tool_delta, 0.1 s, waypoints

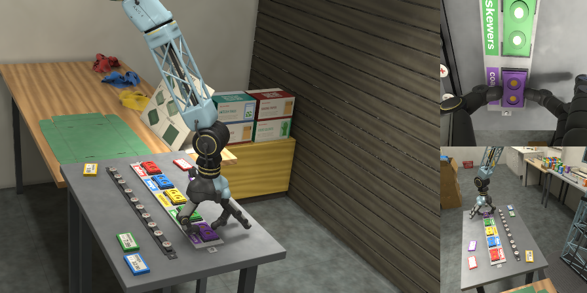R 37 825 1328, 3 100 2, 89 -3 46, 35, tips 0 -31 158, 30 118 163, 0 28 160, -30 118 163. Camera 846, 4 39 92, 100 -10 0

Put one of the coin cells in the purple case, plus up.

R500500490500500501505t500497500i500504497m500504500r500504497
